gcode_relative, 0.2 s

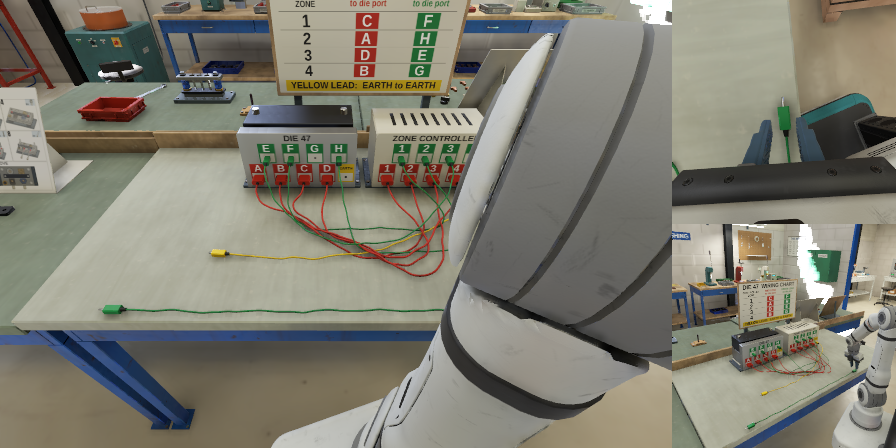R 224 -289 47, -11 -32 -94, -95 32 0, 28. Base. Camera 3 125 550, 70 -22 -68, -30 -95 0

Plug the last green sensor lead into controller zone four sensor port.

G91 G1 X-1.1 Y-3.2 Z-15.7 A0.0 B0.0 C1.0 S27.8
